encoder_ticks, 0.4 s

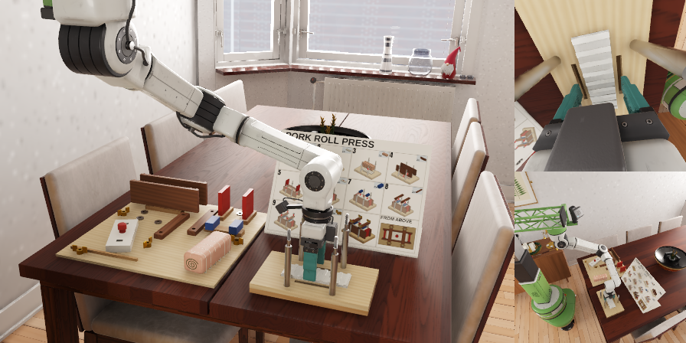R joints -14 61 105 84 -62 -74 -5, 682 -270 51, 0 0 -100, -96 -28 0, 74. Torso joints 519. Base. Camera -343 -820 694, 77 54 -33, 58 -82 2
1893,2746,3244,3004,1342,1207,1996,74,519,0,0,2048

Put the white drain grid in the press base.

1894,2736,3248,2989,1351,1219,2002,74,519,0,0,2048
